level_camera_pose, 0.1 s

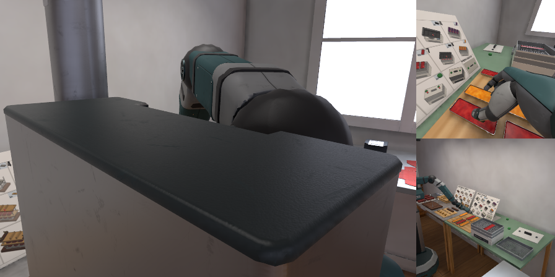R -133 451 994, -54 80 25, 42 0 91, 34, tips 15 13 124, 15 81 125, 6 44 74. Base. Camera 548, 1 26 97, 100 -2 0
R467613498446580525542500591034t500500500i500500500m500500500 B500500500

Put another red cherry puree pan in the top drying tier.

R462617499444579525541500591034
